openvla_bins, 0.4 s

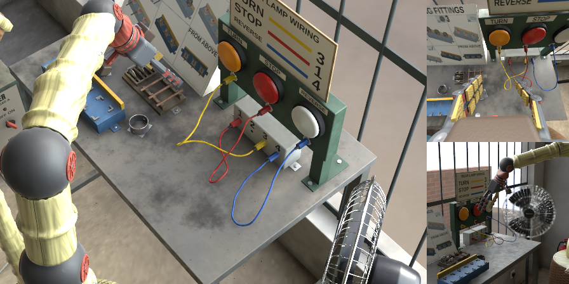R -113 -166 1640, 39 28 88, 63 62 -47, 80. Camera 2345, 0 -61 -80

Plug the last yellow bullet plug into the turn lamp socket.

done
